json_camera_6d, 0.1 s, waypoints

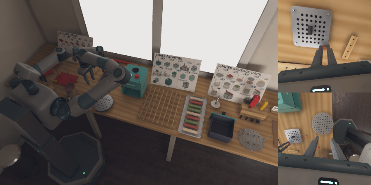R -378 -92 1536, 4 62 78, -55 67 -51, 48. L -350 -218 1990, 3 62 78, -100 -4 7, 16. Base. Camera 1446, -4 -62 -78
{"right": {"position": [-0.378, -0.092, 1.536], "rotation": [0.837, 0.408, -0.364, -0.545, 0.667, -0.508], "gripper": 0.048}, "left": {"position": [-0.350, -0.218, 1.990], "rotation": [-0.074, 0.781, -0.621, -0.997, -0.036, 0.074], "gripper": 0.016}, "base": [0.000, 0.000, 0.000]}

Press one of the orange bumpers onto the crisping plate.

{"right": {"position": [-0.378, -0.092, 1.536], "rotation": [0.837, 0.411, -0.361, -0.546, 0.668, -0.505], "gripper": 0.048}, "left": {"position": [-0.350, -0.214, 1.996], "rotation": [-0.073, 0.783, -0.618, -0.997, -0.036, 0.073], "gripper": 0.000}, "base": [0.000, 0.001, 0.000]}
